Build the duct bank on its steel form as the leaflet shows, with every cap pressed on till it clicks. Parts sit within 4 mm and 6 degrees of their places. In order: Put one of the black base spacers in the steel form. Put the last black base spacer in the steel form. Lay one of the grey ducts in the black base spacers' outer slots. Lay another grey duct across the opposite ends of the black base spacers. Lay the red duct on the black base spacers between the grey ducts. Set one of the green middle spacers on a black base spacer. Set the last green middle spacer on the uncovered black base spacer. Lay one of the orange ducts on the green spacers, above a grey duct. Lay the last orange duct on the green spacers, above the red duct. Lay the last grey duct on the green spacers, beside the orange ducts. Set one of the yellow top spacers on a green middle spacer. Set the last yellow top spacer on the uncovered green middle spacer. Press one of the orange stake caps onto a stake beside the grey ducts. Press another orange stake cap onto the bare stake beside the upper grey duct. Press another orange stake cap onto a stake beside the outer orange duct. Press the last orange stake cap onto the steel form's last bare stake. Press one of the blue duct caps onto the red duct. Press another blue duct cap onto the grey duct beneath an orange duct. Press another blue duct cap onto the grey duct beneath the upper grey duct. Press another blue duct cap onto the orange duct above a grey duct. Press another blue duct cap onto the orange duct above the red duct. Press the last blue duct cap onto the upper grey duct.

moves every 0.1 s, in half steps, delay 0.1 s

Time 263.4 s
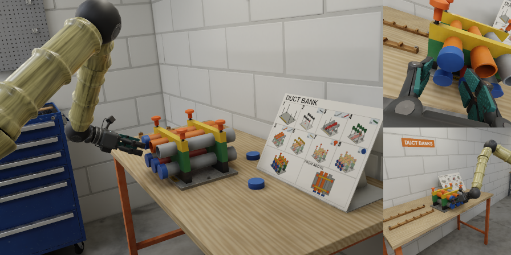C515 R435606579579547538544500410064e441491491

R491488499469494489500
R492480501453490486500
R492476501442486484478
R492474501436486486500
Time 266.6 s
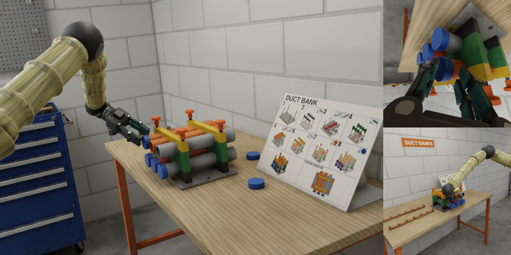C515 R440599588577553466557465574041e422503510

R512512485502498499493
R509510490503494497500
R513512495502492495495
R518512496502490493500
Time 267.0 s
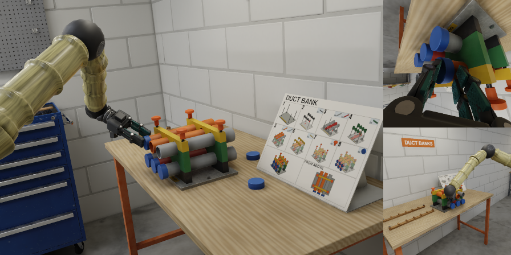C515 R442600587581551471552461576032e423502509

R519514494504488492491
R518514492504488492500
R518514492504488494500
R521514493503492497500
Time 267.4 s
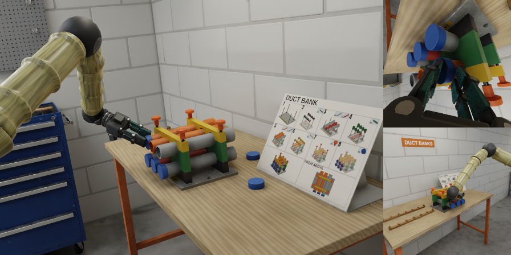C515 R442600587586547479543456579029e422500508

hold
hold
R510506499498506505507
R499498504495512510500
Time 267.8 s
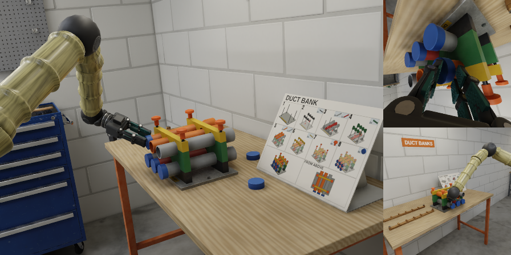C515 R442600587586547478544456578029e422500508

R494496500495510510500
R486498496
R486500496500500500500
R494500500500500500510
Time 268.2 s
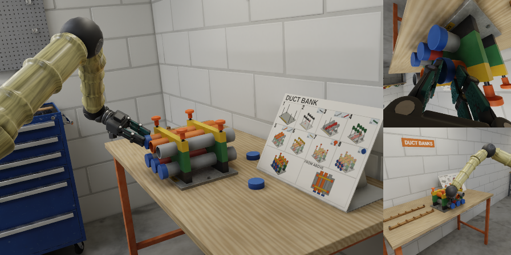C515 R441599587582550474549460577028e422501508

R499498504500500500508
R498496505
R484488508
R470480510
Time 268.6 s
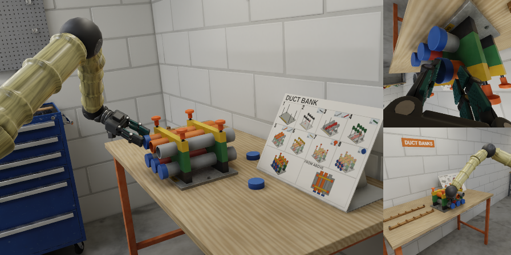C515 R439598588582550474549460577037e421500509

R460478512
R460476512502500499500
R479462505509504501500
R500444494517510507500
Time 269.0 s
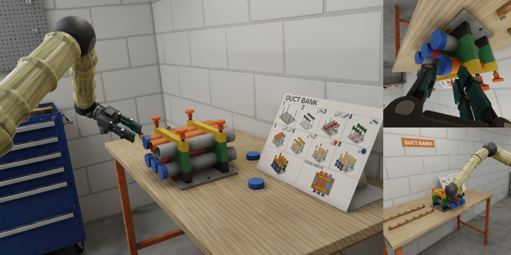C515 R432592591582551474550458576037e417498509

R521418482528518514500
R538396476536526517500
R561392469541532520500
R581408460541536522538
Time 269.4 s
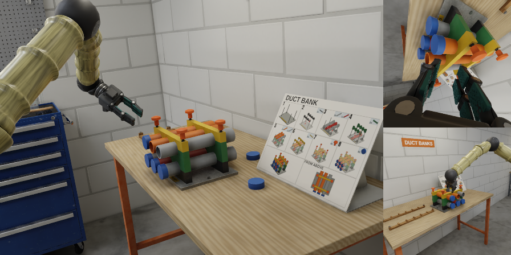C515 R440572586570567475567448553036e429485493

R601430451539538522500
R615452446535540522500
R621472446531542521500
R621488446529542522500
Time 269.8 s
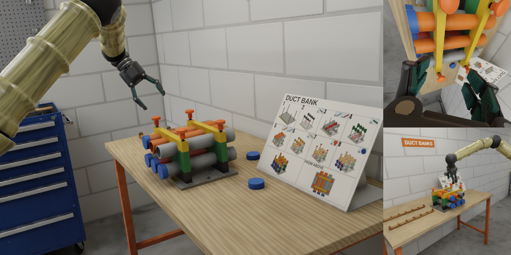C515 R464560575550583478586452515075e450481472

R623502445527544523500
R622510443524544521500
R622516443520546523500
R620518444519548523500
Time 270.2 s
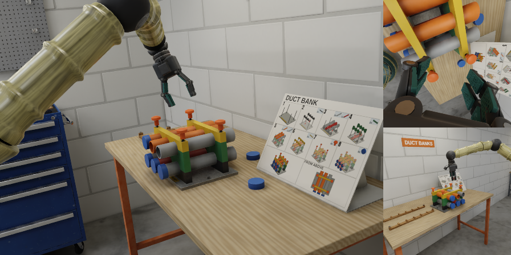C515 R491562563528594481592468476075e468488454

R619524445517548524500
R615530446512548523500
R612540445508548523500
R606550445504548524500
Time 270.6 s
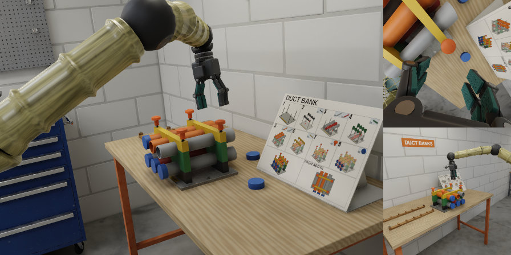C515 R517569550503599485580489441075e480500444

R598566447502548525500
R590580448500548523500
R577596453496548525500
R561606456493544523500
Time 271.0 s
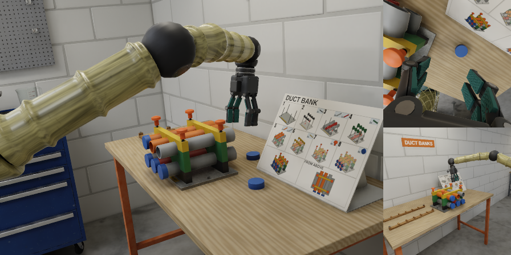C515 R537586539478597488553502415075e488516443

R541612465491540522500
R526610470488538521500
R512594479489532518500
R503576484492524513500
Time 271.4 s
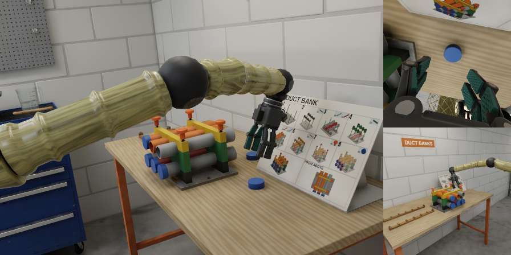C515 R544610532459591490527501404075e492534446

R499550490494516508500
R496528495496508506500
R496512499
hold
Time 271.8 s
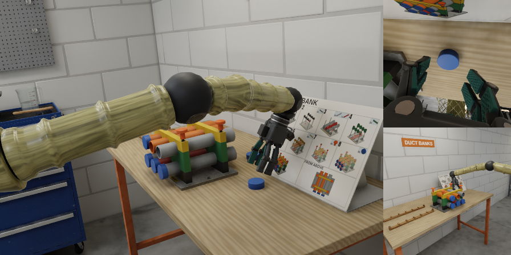C515 R544618530454588490519499402075e493540448

hold
hold
hold
hold
hold
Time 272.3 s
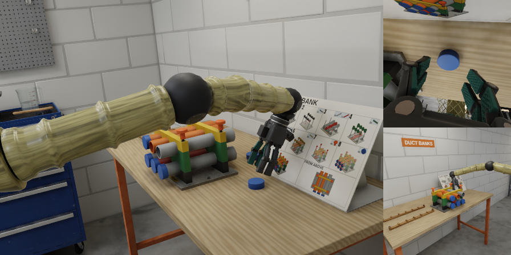C515 R544618530454588490519499402075e493540448

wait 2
R489514499500502500500
R480530496502502499500
R475538496
R477536495
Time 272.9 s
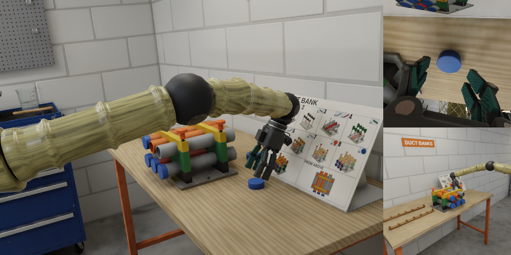C515 R541622530454588491519499402075e494540446

R482530498
R487520498
R491510499
hold
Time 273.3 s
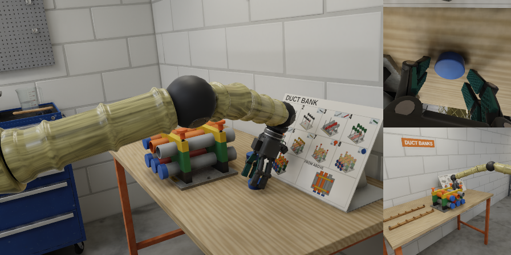C515 R538629529454588491519500402075e495541443

hold
R498498501500500500469
hold
hold
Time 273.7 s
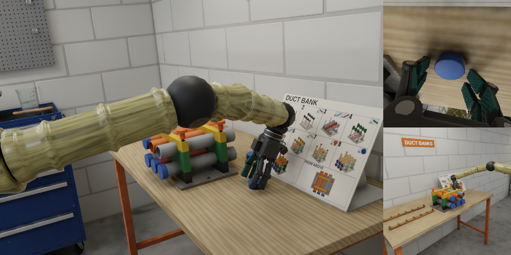C515 R538629529454588491519500402061e495541443

hold
hold
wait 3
R507482502
R516468503
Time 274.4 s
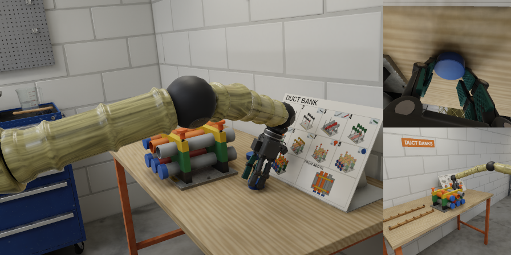C515 R538628529454588491519500402053e495541443

R518460504
R514462504
R490470497
R459478486e504458463
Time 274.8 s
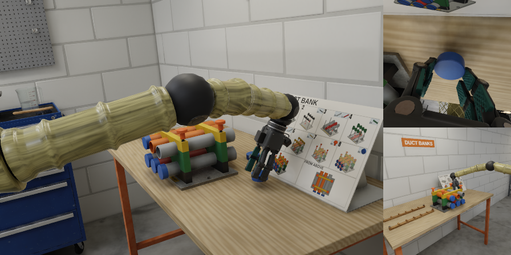C515 R541621530454588491518500402053e494538444

R424472475e507442428
R395462470499500498500e508440406
R378464470502498495500
R372470472505498490500
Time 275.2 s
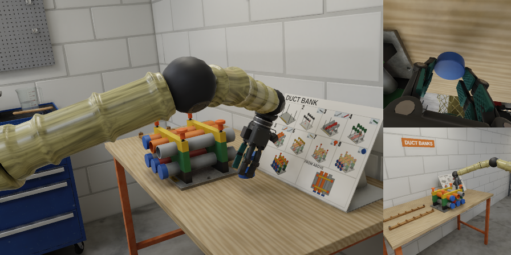C515 R526615526455589491518499402053e495528431

R370482479508498480500
R368492486512494468500
R368502497519492456500
R369506507522492446500
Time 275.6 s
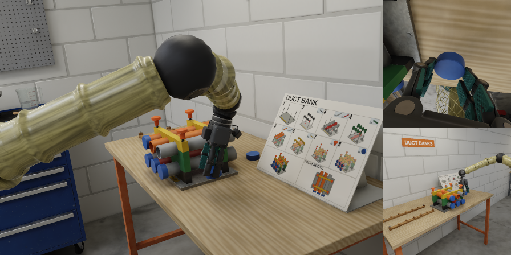C515 R495612521475597497522503403053e493514408

R370502515524490439500e463416508
R372496521522490440500e449402549
R375492524520490442500e436396585
R379490524517490445500e448434600
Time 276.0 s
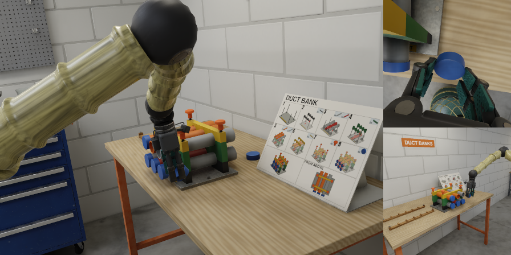C515 R467612524519597514532507406053e482493418

R381484528516492448500e475490606
R382476532518494447500e487528623
R386472539515494452500e488550637
R392472548513494458500e483564643
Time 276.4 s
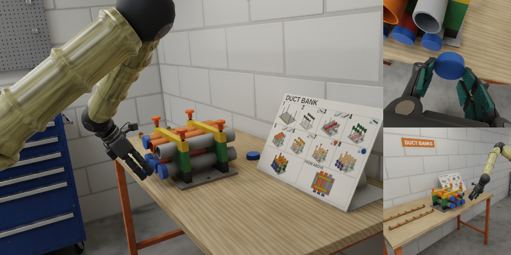C515 R441608530553580528541504409053e477496444

R417482560509498470500e469548631
R449492572506500479500
R496496582504500486500e450486570
R537496583503498490500e472488531
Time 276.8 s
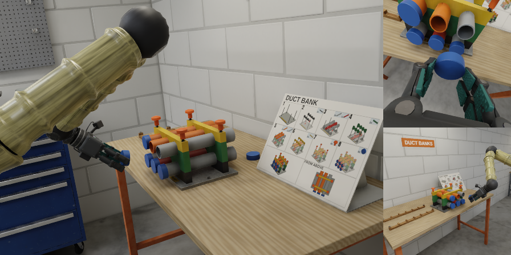C515 R425605544568566533543501410053e468500468

R560494570502498493500
R563498555
R549498538
R532498521
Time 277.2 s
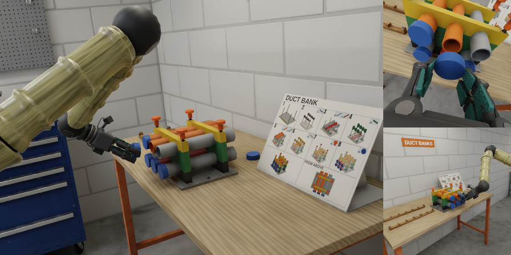C515 R436604558570562534544500410053e468501469

R518498509
hold
hold
hold
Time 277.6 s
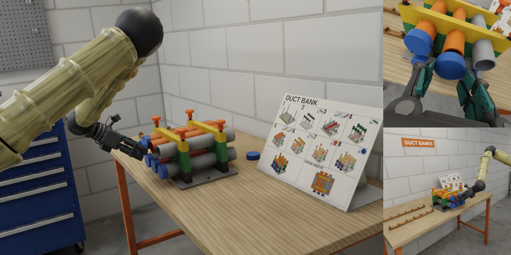C515 R439604560570562535544500410053e469501468

R504498499
R508500499
R510500503500498500500
R510500505
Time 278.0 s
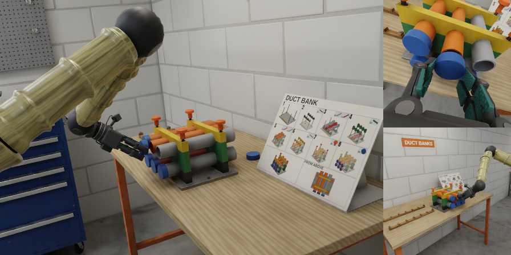C515 R441604560570562535544500410053e469501467

R513498506
R513500506
R510500505
R508500504
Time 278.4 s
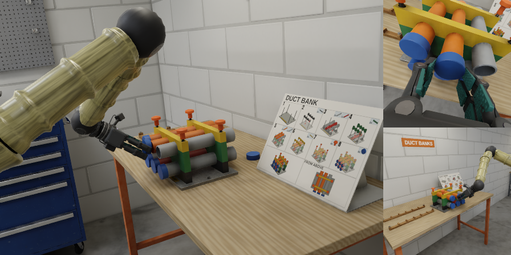C515 R443604561570562535545500411053e470502466

R505502502
R503504501502500499500
R503504503506500492500
R505506502509500482500
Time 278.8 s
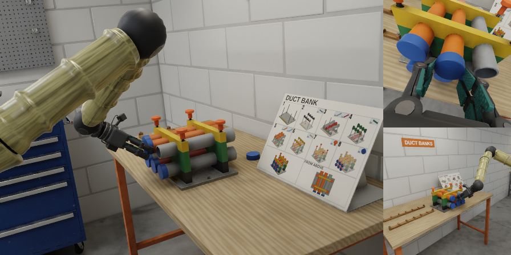C515 R444605562570561536545501411053e470502467

R506506504509500478500
R506504504508500480500
R505504502506500487500
R505504502
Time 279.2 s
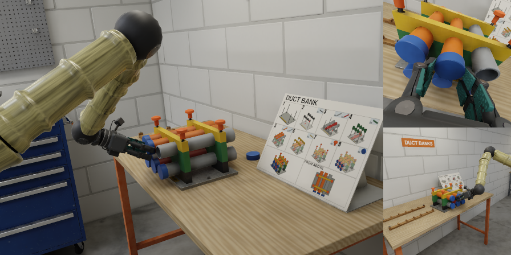C515 R446606563578548539545500411053e467503472

hold
hold
hold
R500500500498502501500
R501498502
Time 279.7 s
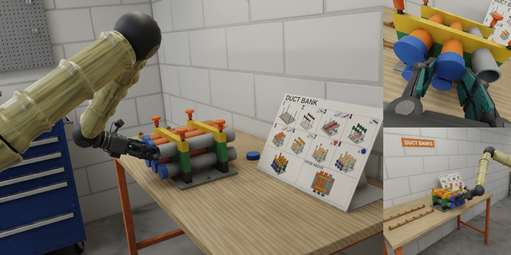C515 R447606563579547540545500411053e467503473

R504498505
R508498506
R510498505
R510498505502500499510
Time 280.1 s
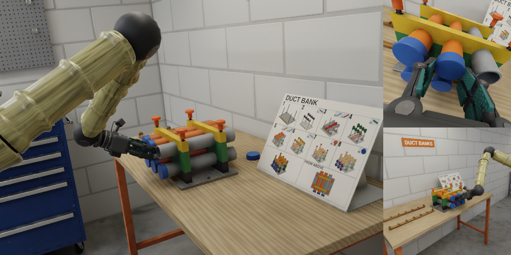C515 R448606564579548539544500410053e467503472

hold
hold
hold
R496500499
